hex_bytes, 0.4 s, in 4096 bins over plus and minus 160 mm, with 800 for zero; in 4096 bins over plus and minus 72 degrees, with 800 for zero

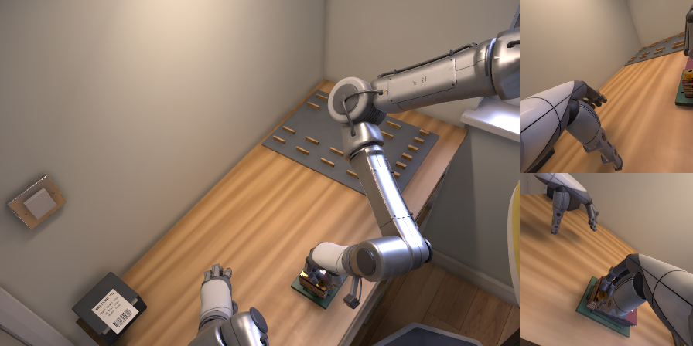R 72 875 424, 0 100 0, -76 0 65, 14, tips 16 35 134, 26 67 135, 7 64 136, -11 47 60. L -144 889 400, 6 94 33, 24 31 -92, 104, tips 9 10 133, 25 -112 135, 6 -113 135, -11 -113 131. Base. Camera 956, -6 75 66, 100 9 0

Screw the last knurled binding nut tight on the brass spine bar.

8088087D37FA7FB53DC917F07C48007FA84280580084F807800800800800800800800800800000800800800800800800800800800800800800800800800
